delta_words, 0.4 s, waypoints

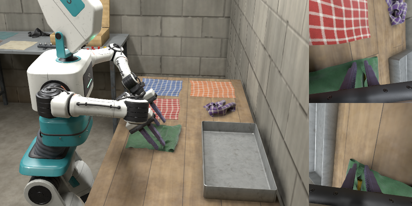R 22 848 1433, 58 81 -6, -81 59 8, 26. L 31 848 1662, 59 81 -6, 80 -59 -8, 26. Base. Camera 876, 0 41 91, 100 0 0

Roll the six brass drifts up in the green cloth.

R left 6 up 9 away 1 L left 6 up 9 away 1 B500500500
